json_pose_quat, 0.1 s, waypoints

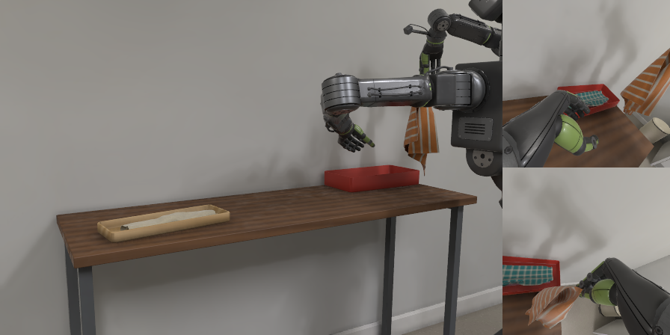R 446 -125 428, -1 0 -100, 82 -58 -1, 0, tips 15 44 125, 28 49 125, 4 49 125, -13 47 122, -27 49 109. L 414 178 203, -17 -80 -57, -98 21 0, 45, tips 15 -17 124, 21 -77 126, 4 -77 125, -13 -77 122, -28 -79 110. Base. Camera -851 1285 376, 88 -45 -16, -46 -89 0
{"right": {"position": [0.446, -0.125, 0.428], "rotation": [0.003, -0.889, -0.459, 0.002], "gripper": 0.000, "thumb": [0.015, 0.044, 0.125], "index": [0.028, 0.049, 0.125], "middle": [0.004, 0.049, 0.125], "ring": [-0.013, 0.047, 0.122], "little": [-0.027, 0.049, 0.109]}, "left": {"position": [0.414, 0.178, 0.203], "rotation": [0.358, 0.556, -0.691, 0.291], "gripper": 0.045, "thumb": [0.015, -0.017, 0.124], "index": [0.021, -0.077, 0.126], "middle": [0.004, -0.077, 0.125], "ring": [-0.013, -0.077, 0.122], "little": [-0.028, -0.079, 0.110]}, "base": [0.000, 0.000, 0.000]}

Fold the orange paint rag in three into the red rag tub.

{"right": {"position": [0.446, -0.125, 0.427], "rotation": [0.001, -0.887, -0.463, 0.002], "thumb": [0.018, 0.070, 0.114], "index": [0.019, 0.035, 0.119], "middle": [0.005, 0.042, 0.122]}, "left": {"position": [0.414, 0.178, 0.204], "rotation": [0.353, 0.559, -0.694, 0.285], "gripper": 0.046, "thumb": [0.015, -0.017, 0.125]}}
